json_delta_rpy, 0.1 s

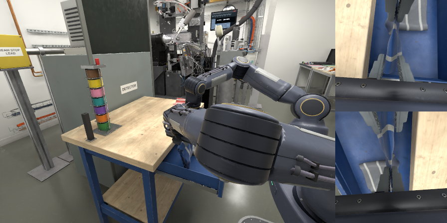R 524 -47 885, 12 -11 -99, 99 0 12, 4. L 529 33 857, 11 -57 -82, -99 0 -13, 26. Base. Camera 313 594 1247, 42 -83 -37, -89 -45 -3

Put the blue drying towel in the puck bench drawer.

{"right": {"position": {"x": 3.2, "y": 0.9, "z": 6.4}, "rotation": {"roll": -0.7, "pitch": -0.1, "yaw": 0.2}, "grip": 0.01}, "left": {"position": {"x": 3.7, "y": 1.2, "z": 5.4}, "rotation": {"roll": -0.6, "pitch": 0.1, "yaw": 0.2}}}
